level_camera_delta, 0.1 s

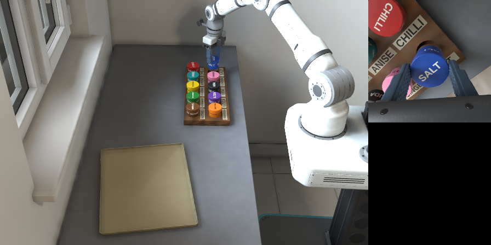R 135 1097 1874, 0 100 0, 64 0 77, 52. Base. Camera 1196, 0 62 79, 100 0 0

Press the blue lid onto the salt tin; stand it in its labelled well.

R498514500500500500490 B500500500
